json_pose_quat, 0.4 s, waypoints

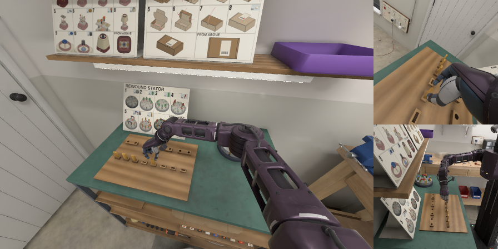R 501 105 934, -17 6 -98, 33 94 0, 13, tips 13 22 104, 13 57 105, 5 36 62, -8 33 55, -18 33 50. Base. Head -7 39. Camera 137 -12 1417, 77 -10 -64, -13 -99 0
{"arm": {"position": [0.501, 0.105, 0.934], "rotation": [0.091, -0.169, -0.981, -0.014], "gripper": 0.013, "thumb": [0.013, 0.022, 0.104], "index": [0.013, 0.057, 0.105], "middle": [0.005, 0.036, 0.062], "ring": [-0.008, 0.033, 0.055], "little": [-0.018, 0.033, 0.050]}, "base": [0.000, 0.000, 0.000], "head": [-0.127, 0.687]}

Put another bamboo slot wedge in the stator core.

{"arm": {"position": [0.502, 0.105, 0.918], "rotation": [0.087, -0.173, -0.981, -0.015], "thumb": [0.012, 0.022, 0.104], "ring": [-0.008, 0.033, 0.054], "little": [-0.017, 0.033, 0.050]}, "head": [-0.125, 0.689]}
